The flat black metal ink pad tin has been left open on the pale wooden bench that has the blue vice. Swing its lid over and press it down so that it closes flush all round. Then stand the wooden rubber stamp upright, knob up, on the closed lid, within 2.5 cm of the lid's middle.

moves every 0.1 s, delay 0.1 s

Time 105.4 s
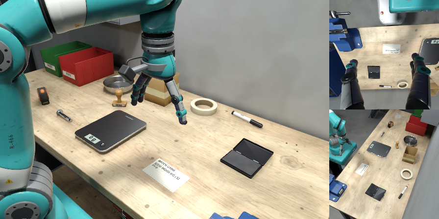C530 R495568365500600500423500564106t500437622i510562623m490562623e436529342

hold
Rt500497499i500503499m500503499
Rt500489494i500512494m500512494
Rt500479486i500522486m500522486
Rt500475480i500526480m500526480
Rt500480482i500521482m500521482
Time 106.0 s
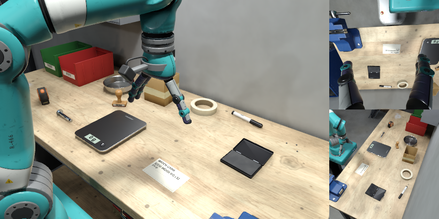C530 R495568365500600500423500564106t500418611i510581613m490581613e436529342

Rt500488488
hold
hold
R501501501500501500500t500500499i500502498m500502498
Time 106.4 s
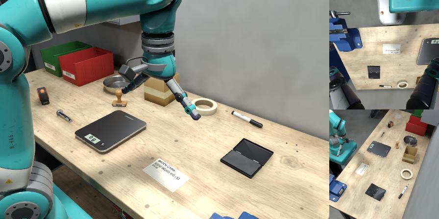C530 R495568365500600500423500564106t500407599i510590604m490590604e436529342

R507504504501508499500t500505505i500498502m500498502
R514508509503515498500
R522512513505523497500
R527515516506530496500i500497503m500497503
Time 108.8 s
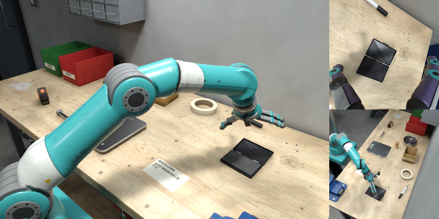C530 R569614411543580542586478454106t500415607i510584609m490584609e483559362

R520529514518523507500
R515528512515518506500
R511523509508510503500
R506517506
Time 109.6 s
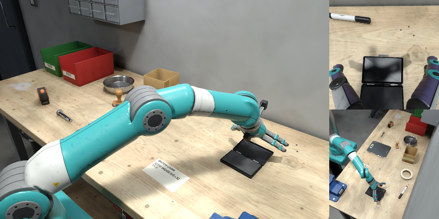C530 R575626416546576545575494434106t500415607i510584609m490584609e489570365

R504512504t500508507i500491506m500491506
R507522507t500512510i500488509m500488509
R508524507t500512509i500488508m500488508
R506520505t500513509i500490507m500490507
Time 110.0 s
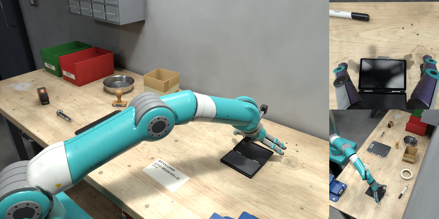C530 R578633418546576545575494434106t500424615i510575616m490575616e492577367

R503512503t500514507i500486507m500486507
Rt500513505i500487505m500487505
Rt500504502i500498501m500498501
Rt500503502i500498501m500498501
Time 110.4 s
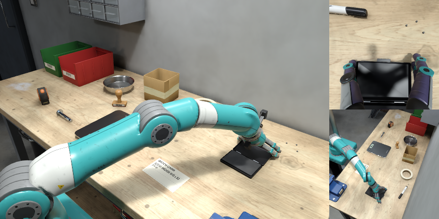C530 R578636419546576546575494434106t500436621i510563622m490563622e493580368

Rt500502502i500500501m500500501
Rt500503502i500497502m500497502
Rt500504502i500497502m500497502
Rt500504501
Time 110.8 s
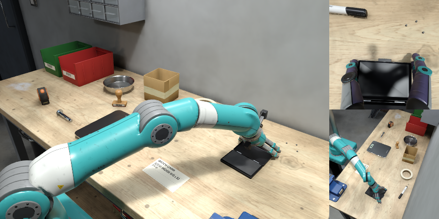C530 R578636419546576546575494434106t500437623i510562623m490563623e493580368

Ri500498501
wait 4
Rt500504501
hold
hold
Ri500499500
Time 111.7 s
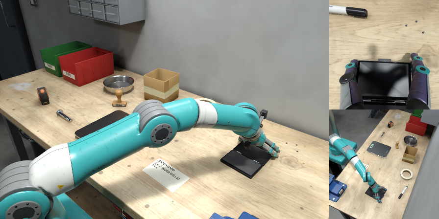C530 R578636419546576546575494434106t500438622i510559624m490562623e493580368

Rt500504502
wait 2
R501494499499501501500
R500488499498501502500t500504501
R498484498497500503500
R496483496496500503500t500502500
R495483495496500503500m500497501
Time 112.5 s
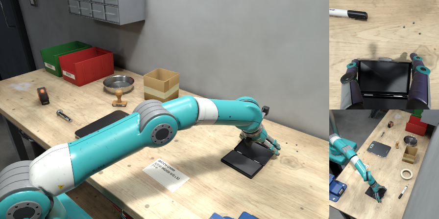C530 R577630418543580542575494434106t500440623i510559624m490563623e493579368

R494485495497500503500
R494487494497500503500
R493490493497500503500m500497501
R493491493497500503500
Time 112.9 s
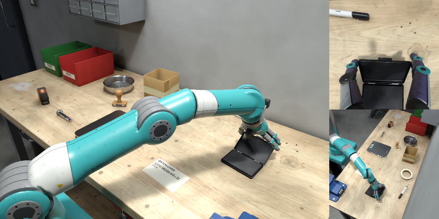C530 R575625416540583539575495434106t500440623i510559624m490563623e492576367

R494493494497500503500
R495494495498500503500
R495496495498500502500
R496497496
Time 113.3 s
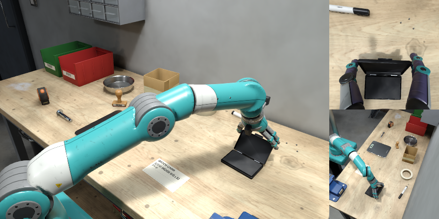C530 R573622413537586536575495434106t500440622i510559624m490562623e491574367

R498499498500499500500
R498499498504499496500
R496498497508499493500
R493498495510500491500
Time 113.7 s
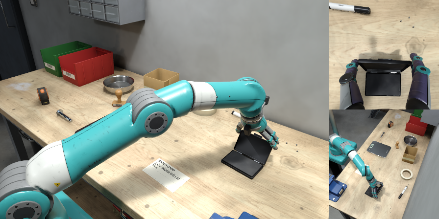C530 R572622412540583539576495435106t500440622i510559624m490562623e488566364

R493499494511500490500
R494499494511500490500
R494499494510500490500
R494500494510500490500
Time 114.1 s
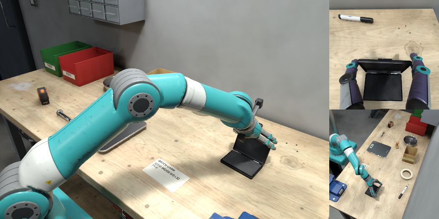C530 R569621410551569551575494434106t500440622i510559624m490562623e482556360

R495501494510500491500
R497502495508500493500
R498503496505500495500
R498503497
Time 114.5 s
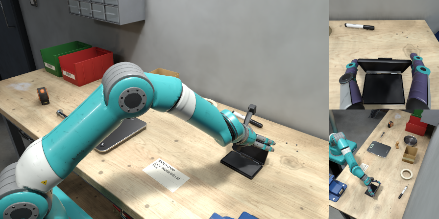C530 R567621408559556559574493433106t500440622i510559624m490562623e481554357

R499503498
R500503499500500500500
R500502500t500503501
hold
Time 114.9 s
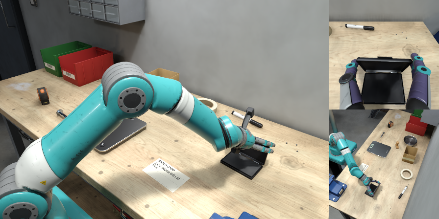C530 R566622407560554559574492433106t500439622i510561623m490562623e481554357

hold
Rt500501501m500499500
Rt500499500i500499500m500499500
Rt500498500i500502500m500502500
Rt500497500i500503499m500503499
Rt500497499i500504498m500505498
Rt500494497i500505497m500506497
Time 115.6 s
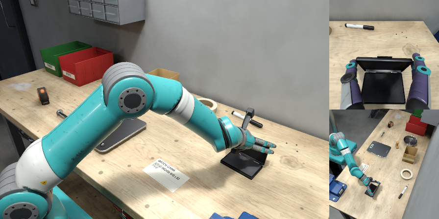C530 R566622407559555559574492433106t500435622i510564622m490564623e481554357

Rm500504497
hold
Rm500501499
hold
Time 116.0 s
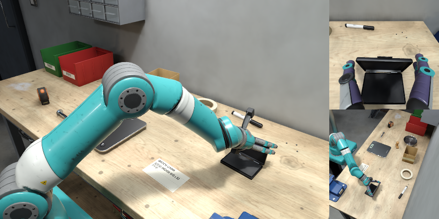C530 R566622407559554559574493433106t500430619i510568620m490569620e481554357

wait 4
R502497502
R504492504
R505489505
R505488505
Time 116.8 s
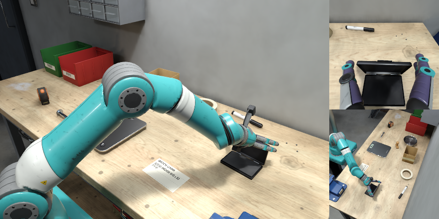C530 R568619409559555559574493433106t500430619i510569620m490569620e481554357

R504491504500501499500
R502495502
hold
hold
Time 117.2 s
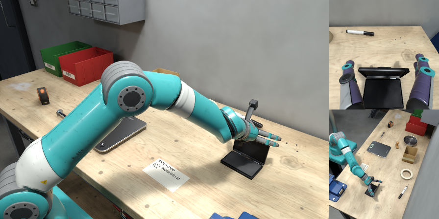C530 R569617409560554559573492432106t500430619i510569620m490569620e481554358

hold
R503499503496498503500t500512503i500491503m500492503
R506498505492496506500t500516503i500488503m500488503
R506500504489497509500t500512502
R505502503488500511500t500504500i500488501m500489501
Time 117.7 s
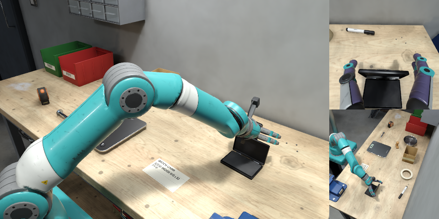C530 R570616411555562557576491436103t500442622i510560622m490560622e482556359

R504504502487501512500t500506500i500487500m500486500
R504505502487501512500t500508500i500487500m500487500
R503505501489501510500i500495500m500494500
R502504500491501508500t500506500i500495500m500495500
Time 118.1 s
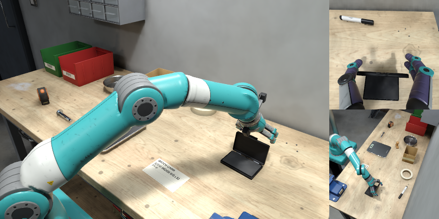C530 R572619412541581542577494437080t500451622i510545623m490545623e488566364

R500503499494500506500t500505500
R498503498496500503500t500500501i500493500m500492500
R496502495t500498500i500499500m500499500
R492501492t500501500i500498500m500498500
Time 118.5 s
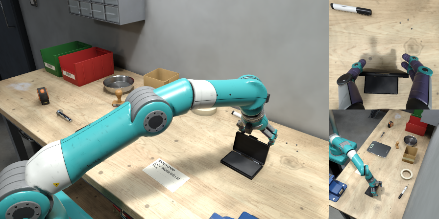C530 R571620411537585537577494437073t500454623i510541623m490541623e489569365

R488501488t500503499i500502500m500502500
R485501485t500504499
R482504482
R481508481t500501500
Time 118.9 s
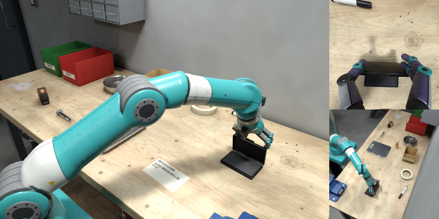C530 R566620406537585537577494437071t500456622i510542623m490542623e484558361

R482514482
R485518485
R488521487
R491521490
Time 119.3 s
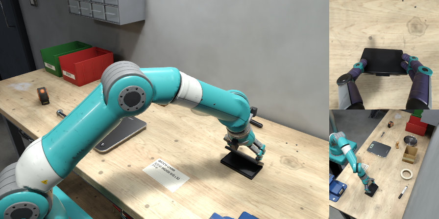C530 R559627398537585537577494437071t500457622i510543623m490542623e480553357

R494516494
R497511498500500501500
hold
Rt500499500
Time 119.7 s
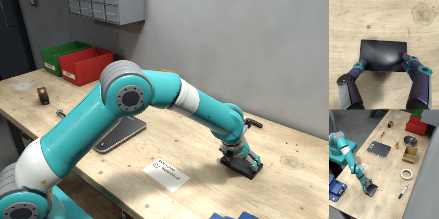C530 R556632396537585537577494437071t500457622i510543623m490543623e480553357

Rm500500501
hold
R500503500t500498501
R500493500
R500479501
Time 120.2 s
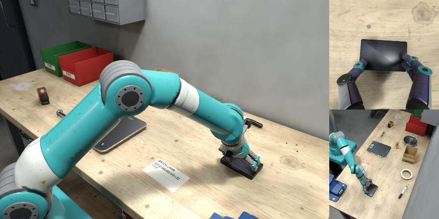C530 R556631396537585537577494437072t500456622i510543623m490543623e480553357

R496463504500498500500
R490455508500496500500t500501500
R480460517500495501500
R470470525501494501500
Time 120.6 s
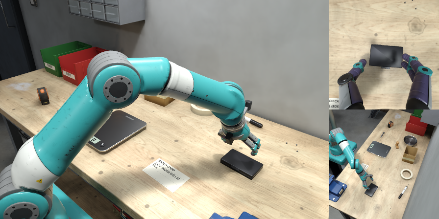C530 R550613402534585539581495441072t500456623i510543623m490543623e473547356

R464482531501494501500
R461492534501494501500
R460498535501494501500
R459499535501494501500
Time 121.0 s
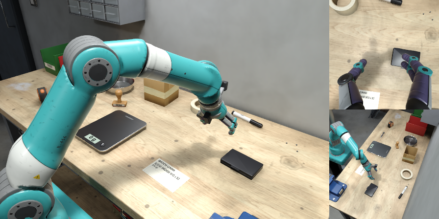C530 R535610415531585543585496448072t500456623i510543623m490543623e463541360

R459499535501494501500
R459499535501493501500
R459499535501493501500
R460499534502494501500
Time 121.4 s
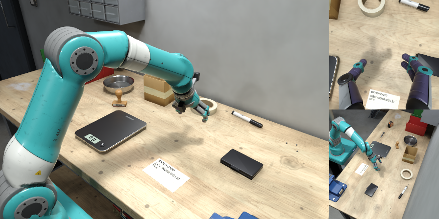C530 R517609430526585546590497456072t500456623i510543623m490543623e456538363

R460499534502494501500
R459499535501494501500
R459500535501494501500
R459499535502494500500
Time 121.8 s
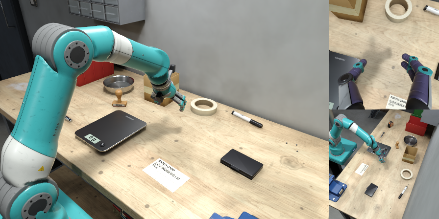C530 R500609445521584549593498463072t500456623i510543623m490543623e450538368

R460499534502494500500
R460499534502493501500
R460499535502493501500
R459499535502494500500
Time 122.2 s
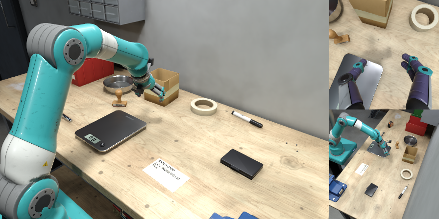C530 R482608460516583553596499472072t500456623i510543623m490543623e445540374

R459499535502494500500
R459499535502494500500
R460499535502494500500
R460501534503494501500
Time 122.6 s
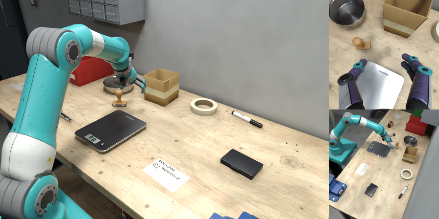C530 R464608476512582556598499480072t500456623i510543623m490543623e440544383

R463505532502496501500
R468509528502497500500
R479513518
R491513507
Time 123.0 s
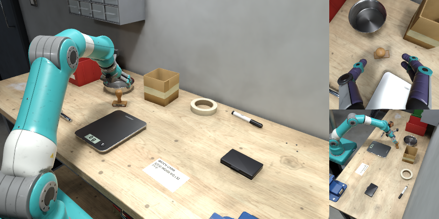C530 R451612487509581558599500485072t500456623i510543623m490543623e436550391

R499508502
R500504500
hold
hold
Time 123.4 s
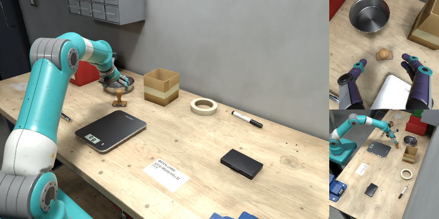C530 R450614488509580559599500485072t500456623i510543623m490543623e436551392

hold
R501506503t500504500i500495501m500497500
R501512507t500512500i500487501m500489500
R502516510i500488500m500489500
R502518512i500489500m500489500
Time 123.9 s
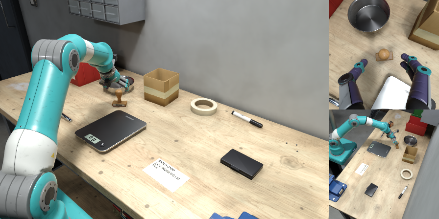C530 R450617490509581559599500485060t500463623i510536624m490537624e436554395

R502516510500500500500t500505500i500488500m500488500
R502512507t500504500i500488500m500488500
R501506504t500512500i500487500m500488500
Rt500512500i500494500m500494500
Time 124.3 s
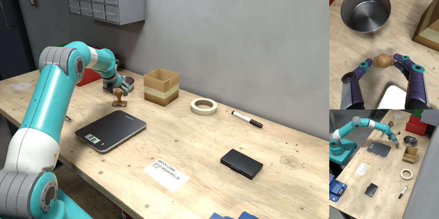C530 R451624493509581558599500485039t500470623i510522624m490524624e437559398

Rt500512500i500495500m500494500
Rt500507499m500496499
Rt500503499i500495499
Rt500507497i500492497m500493498
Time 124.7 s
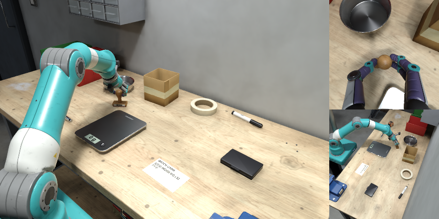C530 R451624494509581558599500485025t500479623i510518624m490519624e437559398

R500498500t500511496i500490496m500491497
R502490499m500491497
R504480496t500512496i500491497
R512471489499503500500
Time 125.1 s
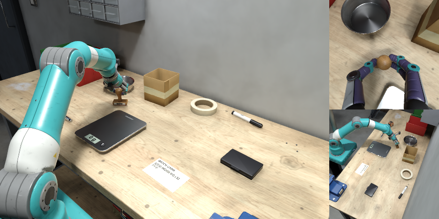C530 R452620493509581559599500485023t500480623i510516623m490518623e437557397

R522467481499506501500
R531476473498509501500
R538488467498511501500
R541496464498512501500
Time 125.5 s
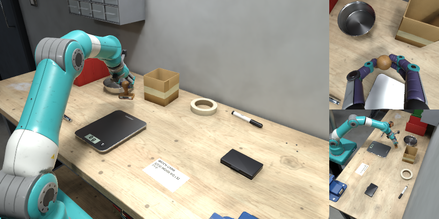C530 R467609480516582555596501471023t500480622i510516623m490518623e440549388

R541499464498512500500
R541500464497512500500
R542500463498512500500
R543500463498512500500
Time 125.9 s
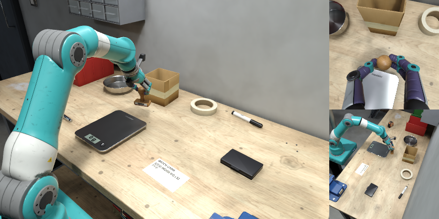C530 R485609464524583550589501455023t500480622i510516623m490518623e445543380

R542500463498512500500
R542501464499512500500
R542501464499512500500
R542500463499512499500
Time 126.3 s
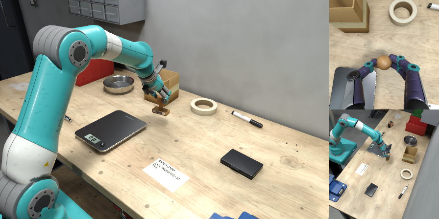C530 R501609450531584545581501442023t500480622i510516623m490518623e449540373

R542500464499512499500
R542500464499513499500
R542500464500513499500
R541500464500512499500
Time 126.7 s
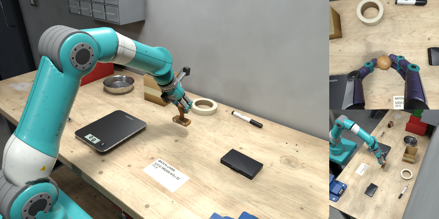C530 R519609434539584538569500428023t500480622i510516623m490518623e454539368

R541500464500512499500
R542500464501512498500
R542500464501512498500
R542500463501512498500
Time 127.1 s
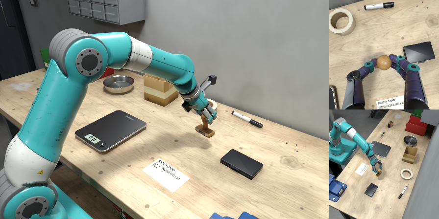C530 R537609418547583532555500417023t500480622i510516623m490518623e460541364

R541501464501512498500
R541502465501510498500
R538504467500508498500
R528508475
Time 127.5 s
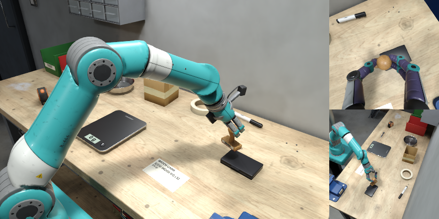C530 R554610403553581525543501410023t500480622i510516623m490518623e469544360

R517512485500502499500
R508509493
hold
hold
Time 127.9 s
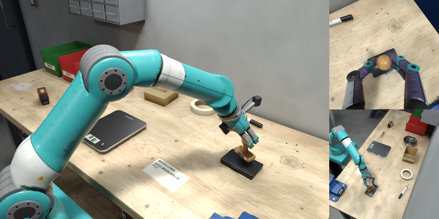C530 R559614399554581524541500409023t500480622i510516623m490518623e472546359

hold
R500505501
R500511501
R500513500
